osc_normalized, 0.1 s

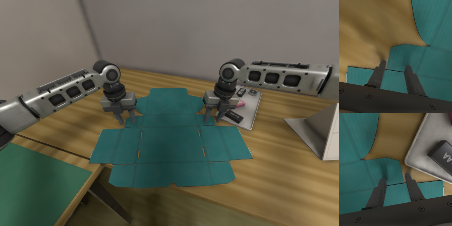R 500 -207 844, 0 8 -100, -4 -100 -8, 40. L 512 137 845, -1 -9 -100, -3 -100 9, 40. Base. Head -4 43. Camera 123 -6 1239, 73 -5 -68, -7 -100 0

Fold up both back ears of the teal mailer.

[0.000, 0.000, 0.000, 0.000, 0.000, 0.000, 0.27, 0.001, -0.001, -0.002, 0.000, 0.000, 0.000, 0.27, 0.000, 0.000, 0.000, 0.000, 0.000]
